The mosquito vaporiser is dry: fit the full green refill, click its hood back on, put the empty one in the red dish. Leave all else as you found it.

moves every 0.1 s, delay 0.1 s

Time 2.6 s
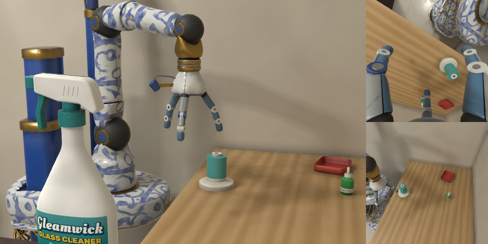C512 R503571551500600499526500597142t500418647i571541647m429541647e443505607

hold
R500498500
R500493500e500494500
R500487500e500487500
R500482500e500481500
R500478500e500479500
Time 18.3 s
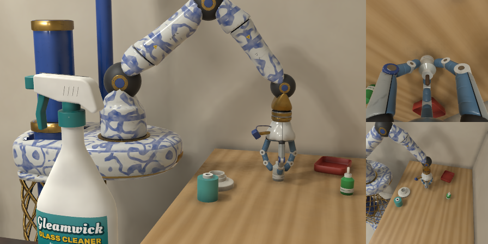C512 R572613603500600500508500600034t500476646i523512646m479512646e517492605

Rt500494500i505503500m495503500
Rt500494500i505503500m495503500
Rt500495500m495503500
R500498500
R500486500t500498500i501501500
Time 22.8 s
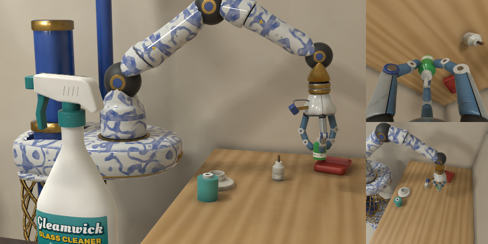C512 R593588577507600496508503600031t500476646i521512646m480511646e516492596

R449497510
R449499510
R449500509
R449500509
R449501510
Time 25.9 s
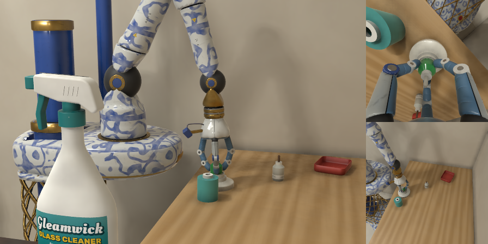C512 R524609590506600496508504600031t500476646i521512646m481511646e490471600

Rt500499500i499500500m501500500
Ri501500500m499500500
R500498500
R500488500t500499500i501500500m499500500
R500476499i501501500m499501500
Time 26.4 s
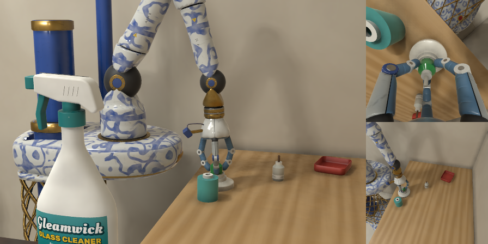C512 R524608590506600496508504600034t500475646i523512647m479512646e490471600

R499464497t500492500i507504500m493505500
R498460492t500487500i511507500m488507500
R495473479501500502500t500485500i513508500m485509500
R492489464502500503500m489506500
R490502457502500503500
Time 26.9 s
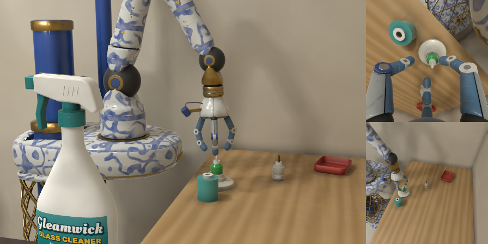C512 R522592583505600497508503600062t500460647i533519647m467519647e473465602

R489507457502500503500t500498500e514506486
R490508462501500503500i501501500
R492507471501500502500
R495504483
hold
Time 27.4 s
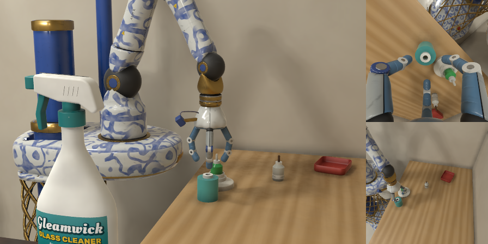C512 R517596563500600501508499600069t500457647i537521647m463521647e478468594

hold
hold
R500512500
R499526500
R499534500
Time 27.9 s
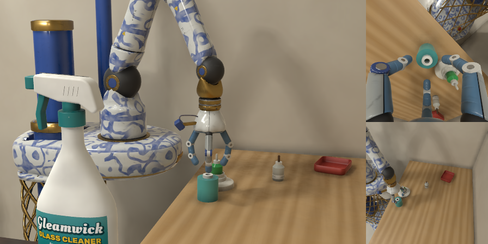C512 R517598563500600500508500600069t500457647i537521647m463521647e480469592

R498534500t500503500i498498500m502499500
R498527500499500500500t500508500i493496500m507496500
R498518499t500512500i490494500m510494500
R499508500t500507499i491495498m509495498
R500502500t500501500i499499500m501500500
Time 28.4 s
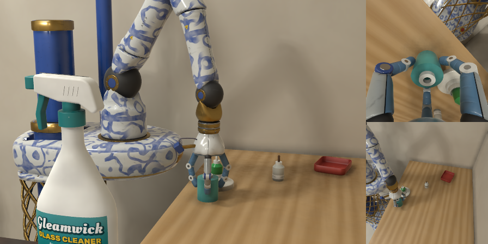C512 R516614563500600500508500600055t500465647i531518647m469518647e492476584

Rt500509498i489494497m510494497
Rt500520494i477487491m523487491
Rt500528488i466480482m534481482
Rt500527488m533481482
R500498500t500525489i469480483m531482484
R500487500t500524490i469481484m530482485
